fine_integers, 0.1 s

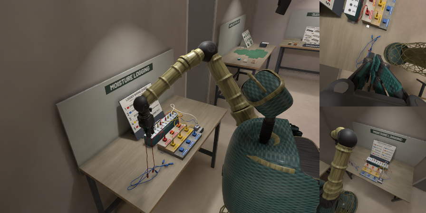R 636 -72 401, -5 -21 -98, -96 27 -1, 3. Base. Camera 228 808 1166, 31 -80 -52, -94 -33 -5
63592,-7211,40081,17892,-23643,2035,286,0,0,0

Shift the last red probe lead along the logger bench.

63558,-7164,43460,17956,-23707,1922,0,4,2,4
